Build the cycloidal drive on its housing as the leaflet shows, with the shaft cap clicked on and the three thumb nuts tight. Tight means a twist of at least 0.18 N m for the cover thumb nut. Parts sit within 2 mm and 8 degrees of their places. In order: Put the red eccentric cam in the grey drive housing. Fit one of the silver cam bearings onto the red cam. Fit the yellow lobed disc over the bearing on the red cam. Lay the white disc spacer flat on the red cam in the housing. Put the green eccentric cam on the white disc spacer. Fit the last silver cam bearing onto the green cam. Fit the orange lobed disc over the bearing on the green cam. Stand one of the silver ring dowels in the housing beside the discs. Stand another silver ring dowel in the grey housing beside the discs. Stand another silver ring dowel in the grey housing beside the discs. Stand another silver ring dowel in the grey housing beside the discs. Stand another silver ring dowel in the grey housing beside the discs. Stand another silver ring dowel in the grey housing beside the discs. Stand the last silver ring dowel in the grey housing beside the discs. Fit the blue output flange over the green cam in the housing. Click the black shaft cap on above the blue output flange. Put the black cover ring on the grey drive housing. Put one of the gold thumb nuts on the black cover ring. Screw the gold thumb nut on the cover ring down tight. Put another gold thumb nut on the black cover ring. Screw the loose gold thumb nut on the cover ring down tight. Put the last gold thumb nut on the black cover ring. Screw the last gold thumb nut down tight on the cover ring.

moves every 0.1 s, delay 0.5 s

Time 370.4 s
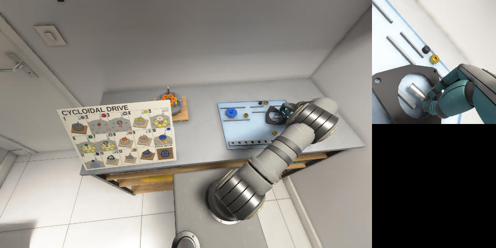C557 R634664371500600497493503600001t512530605i513550606m505537555e583582302 E494557

R488496492500503500500
R482498489500504500500
R475500485500505500500
R470500482500506500500
R465500479500507500500
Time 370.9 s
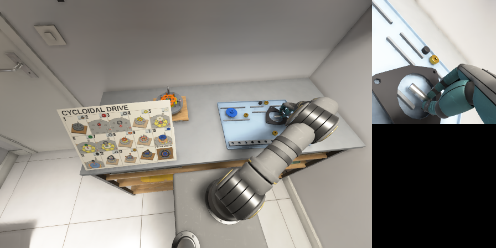C557 R633664370500600497493503600001t512530605i513550606m505537555e583582302 E494557

R462500478499508500500
R462501478499508500500
R465501479499508500500
R468502481500507501500
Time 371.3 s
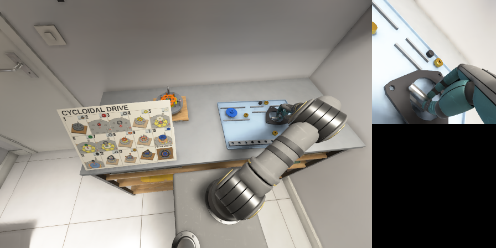C557 R627663367500600497497503600001t512530605i513550606m505537555e581575300 E494557

R473503483500506501500
R479508487500504501500
R486512491499503500500
R492514495
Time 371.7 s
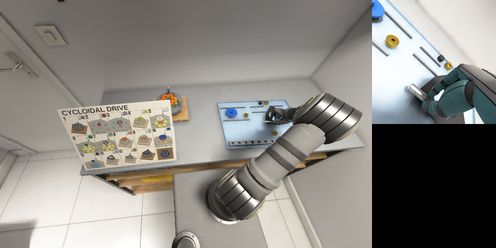C557 R616663360500600497506503600001t512530605i513550606m505537555e575565295 E494557

R496514498
R499510500
R500507501
R500503501
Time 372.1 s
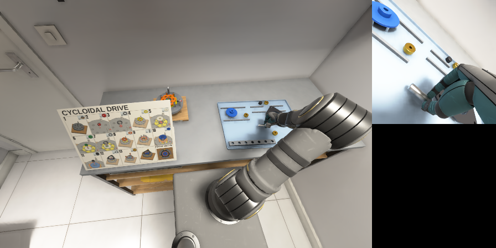C557 R607665355500600497512503599001t512530605i513550606m505537555e572560289 E494557

R500502500
hold
hold
hold
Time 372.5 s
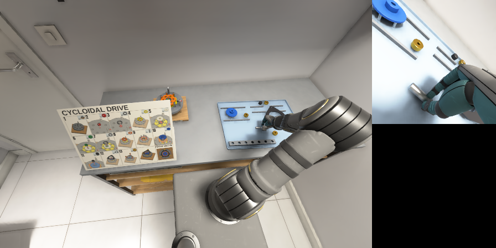C557 R606669354500600497513503599001t512530605i513550606m505537555e574561289 E494557

R500500501
hold
hold
hold
hold
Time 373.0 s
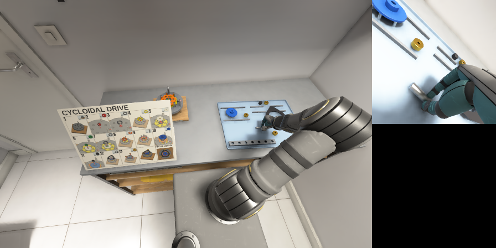C557 R606669354500600497513503599001t512530605i513550606m505537555e575562289 E494557

hold
hold
hold
Rt501505498i501495498m500500499
Rt500502500i500499500m500500499
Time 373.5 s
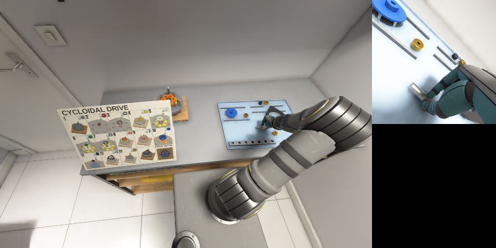C557 R606669354500600497513503599001t512530605i513550606m505537555e575562289 E494557

Rt500499500i500501500m500500501
Rt500499500i500502500m500500501
Rt500498500i500502500
Rt500498500i499503500
Rt500494500i499506500m500500501
Ri499506500m500499503
Rt501497500i500506500m500499503
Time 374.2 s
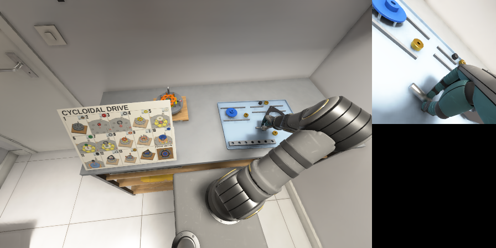C557 R606669354500600497513503599003t512529605i513550606m505537554e575562289 E494557

Rm500499503
Ri500503500m500499503
hold
Ri500501500m500500502
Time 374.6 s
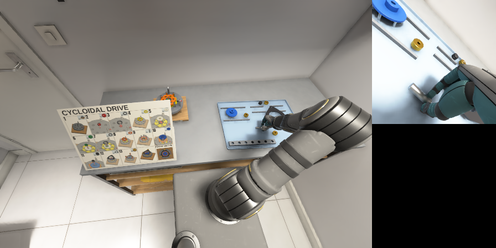C557 R606669354500600497513503599007t512526605i513553605m505537556e575562289 E494557

R500500500
R499499500i500499500m500501501
R496498500m500501501
R493498501i500498500
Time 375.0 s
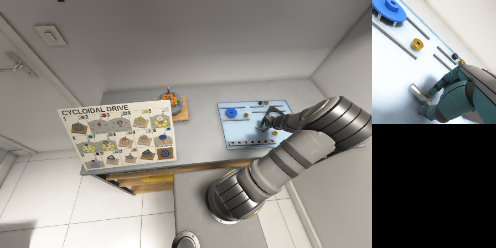C557 R606669354500600497513503599012t513523605i513558605m505535560e575562289 E494557

R489498501i500498500
R487499502i500498500
R487500502
R489501502
R492501501
hold
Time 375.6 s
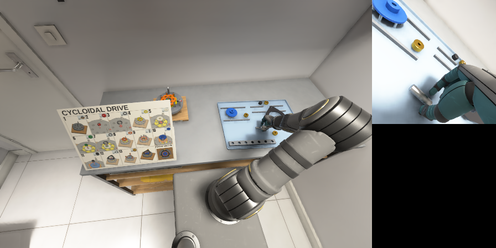C557 R605669354500600497513503599012t513523605i513558605m506536562e574561288 E494557

hold
hold
hold
R499502501500500496500
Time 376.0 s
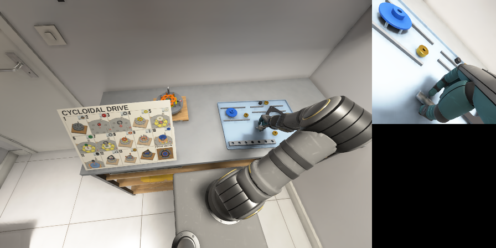C557 R601669354500600497513503599011t513523605i513556605m506536562e574561288 E494557

R498502501499500493500
R498502501
R498502500499500496500
R499502501
hold
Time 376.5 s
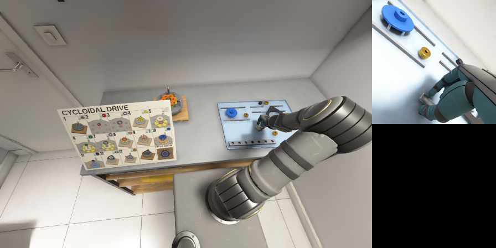C557 R600669355500600497513503599011t513523605i513556605m506536562e574560287 E494557

hold
hold
hold
Rt500506499i500496500
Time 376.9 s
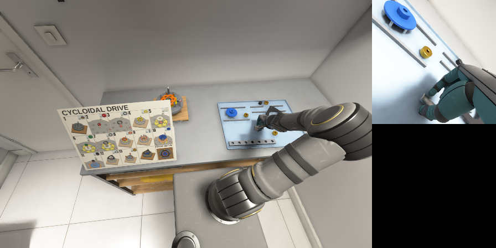C557 R600669355506600496514503599011t513523605i513556605m506536562e577561284 E494557

hold
Ri500496500
Rt500504500i501495500
Ri501495500
Rt500503500i501494500
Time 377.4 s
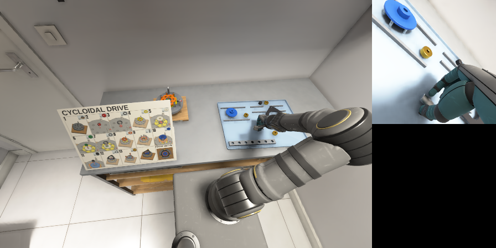C557 R600669355507600496514503599011t513523605i513556605m506536562e579562282 E494557

Rt500501500i501493500
Rt500502499i501495498
Rt500506498i501492497m500500498
Rm500500497
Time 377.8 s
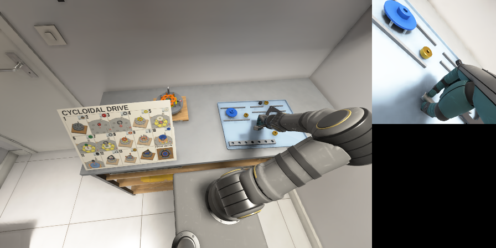C557 R600669355507600496514503599004t513529604i513553606m506536562e579562282 E494557

Rt501509498i501493498
Rm500500497
Rt501508498
Rt501507498m500500497
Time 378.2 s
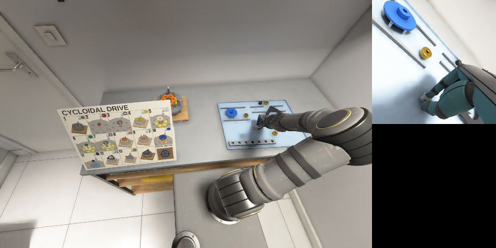C557 R600669355507600496514503599002t513529605i513551607m506537562e579562282 E494557

hold
hold
Ri501492498m500500498
R500501500
R500499500
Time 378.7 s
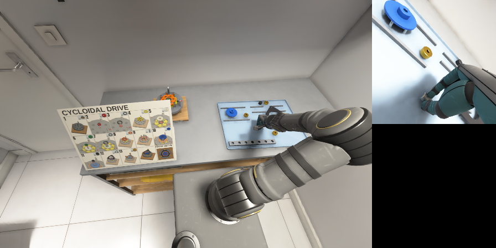C557 R600669355507600496514503599000t513530605i513550606m506537557e579562282 E494557

R500497500
R500495500
R500493501
R500493501
hold
R500497500
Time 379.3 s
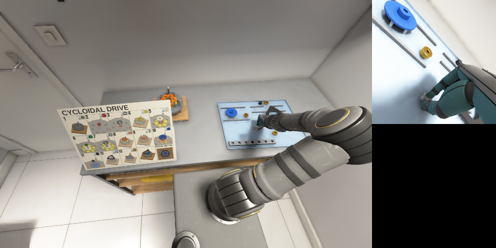C557 R600669355507600496514503599000t513530605i513550606m506537555e578562283 E494557

hold
hold
hold
R500498501500500502500
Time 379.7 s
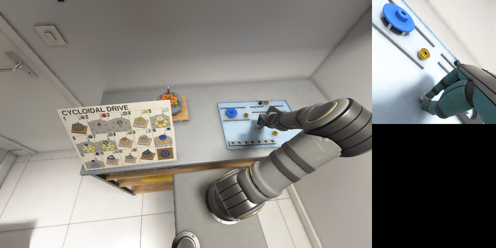C557 R600667355507600496514503599000t513530605i513550606m506537555e574560285 E494557

R500495501501500505500
R501491501502500509500
R501489499502500512500
R500488496503501516500
R498490492503502519500
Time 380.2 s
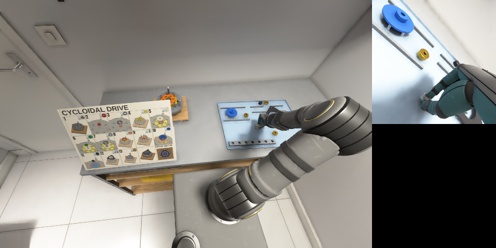C557 R600667355507600496514503599000t513530605i513550606m506537555e573559286 E494557

R497492489505503521500
R496495487505503522500
R496496486506503522500
R495496487506503522500
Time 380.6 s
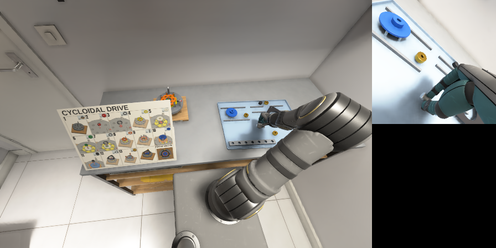C557 R600665355499600498513503599000t513530605i513550606m506537555e570558288 E494557

R495496486506503522500
R495497486505503522500
R495497486505503522500
R494497486505503522500
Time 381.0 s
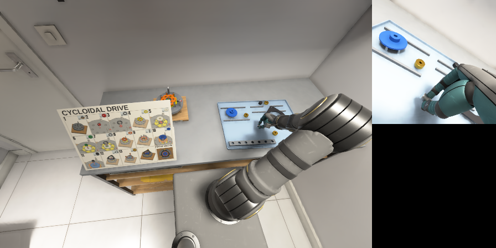C557 R598662352477597502516501599000t513530605i513550606m506537555e572558287 E494557

R494497487506503522500
R494497486506504522500
R494498486506504522500
R494498486505503522500
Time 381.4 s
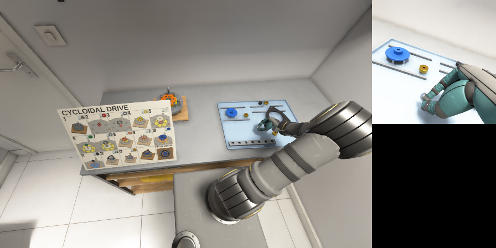C557 R596660348455589510519499598000t513530605i513550606m506537555e576561284 E494557

R494498486505503522500
R494498487505503522500
R493498487506503522500
R493498487506503522500
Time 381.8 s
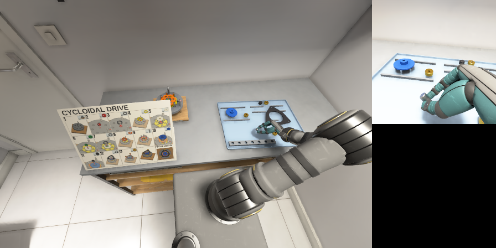C557 R593659343435574517523498597000t513530605i513550606m506537555e581564282 E494557

R493498487506503521500
R494499488505503520500
R494500489504503518500
R495502491504502516500
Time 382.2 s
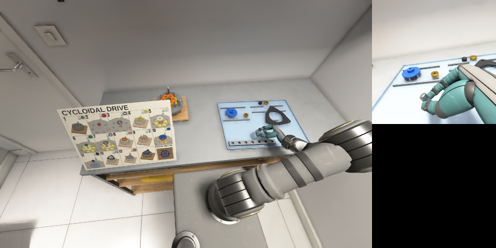C557 R591658339420555523527498596000t513530605i513550606m506537555e587569280 E494557

R496507493503501511500
R498511496502501507500
R499512498
R500510500500500501500
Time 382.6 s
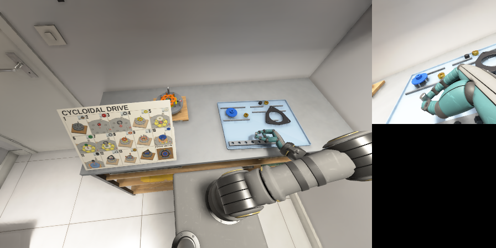C557 R588656335410533530531499595000t513530605i513550606m506537555e592575277 E494557

hold
hold
hold
hold
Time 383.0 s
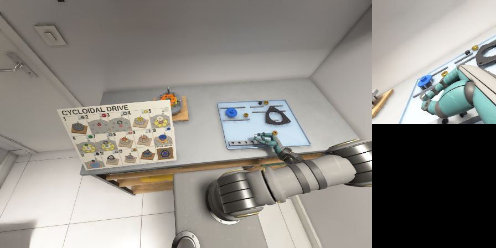C557 R587658332407518532533500595000t513530605i513550606m506537555e595581275 E494557

R500500500
R500501500
R500503501
R500505501
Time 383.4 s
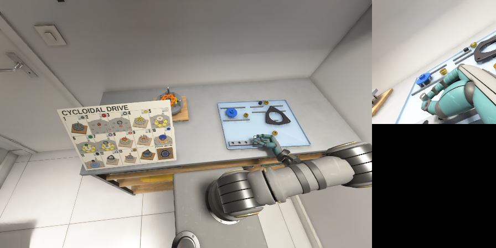C557 R587660332407517532533500595000t513530605i513550606m506537555e596583275 E494557

R500506501
R500506501
R500506501
R500506501
R500506500
R500505500
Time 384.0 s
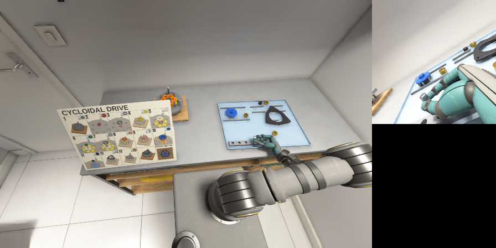C557 R587661332407517532533500595000t513530605i513550606m506537555e597584276 E494557

R500504500
hold
hold
hold
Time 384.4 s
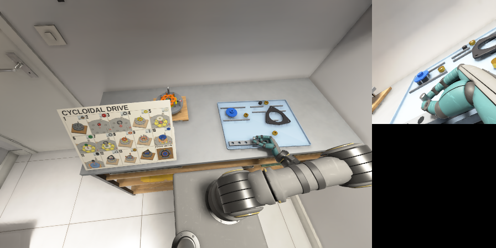C557 R587663332407517532533500595000t513530605i513550606m506537555e597586276 E494557

Rt501506498i501495498
R500500501t500502499i500498499
Rt500499500i500501500
Rt500499500i500501500
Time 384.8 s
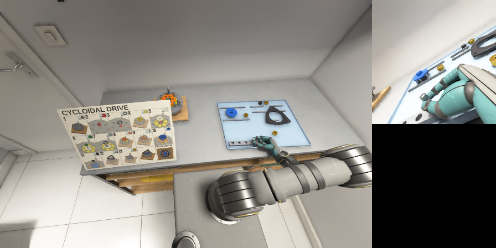C557 R587664332407517532533500595000t513530605i513550606m506537555e598587276 E494557

Rt500498500i500502500
Rt500498500i500502500
Rt500494500i499505500m500500501
Rt500493500i499506500m500500504
hold
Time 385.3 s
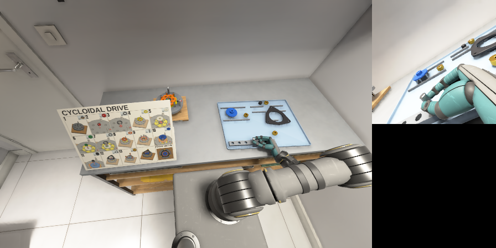C557 R587665332407518532533500594003t513529605i513551606m506537555e598587276 E494557

Rm500500504
Ri500501500m499501503
Rm500500502
Rm500500502
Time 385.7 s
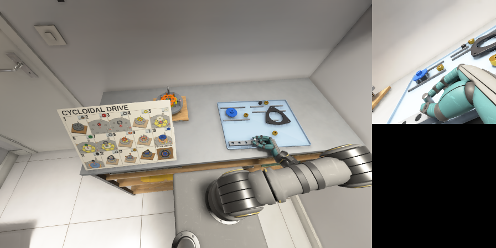C557 R587665332407517532533500594008t513525605i513554606m506537555e598587276 E494557

R501496500
R502491500m500500502
R504483499500500498500
R505479499499499494500
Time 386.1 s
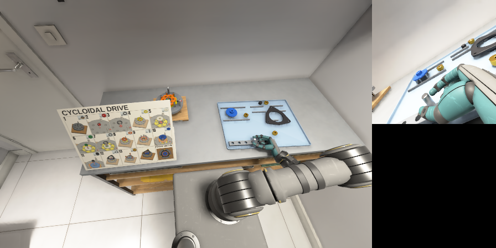C557 R587665332407517532533500594014t513521605i512558606m505537560e598587276 E494557

R503481500499496488500
R501486501499494482500
R499491502499492478500
R498494502499492477500
R497495502498492476500
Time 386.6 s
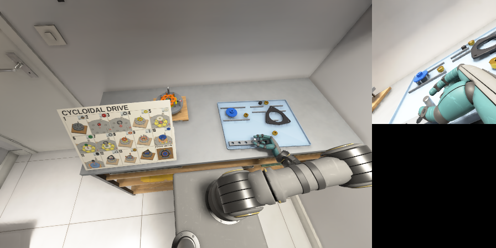C557 R588662332407518532533500594014t513521605i512558606m506537562e597585276 E494557

R497495502498492476500
R497494502498492476500
R497495502499492476500
R496495502499492476500
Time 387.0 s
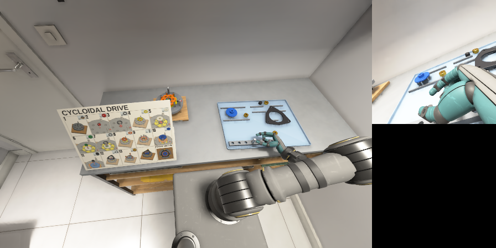C557 R589658332410533527528496596014t513521605i512558606m506537562e593577276 E494557

R496495502499492476500
R496495502498492476500
R496495502498492476500
R496495502498492476500
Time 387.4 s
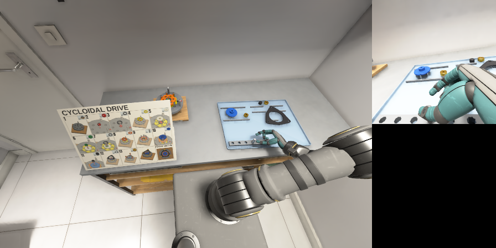C557 R588657332420557519517492598014t513521605i512558606m506537562e587569277 E494557

R496496502499492476500
R495496502499492477500
R495496502499492477500
R495496502498492476500
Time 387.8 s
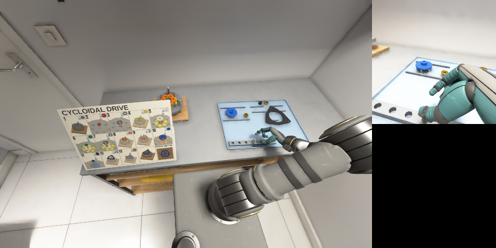C557 R588656332437577512506490599014t513521605i512558606m506537562e579561278 E494557

R495496502498492476500
R496497502498493478500
R496498501499494481500
R497498501499495484500
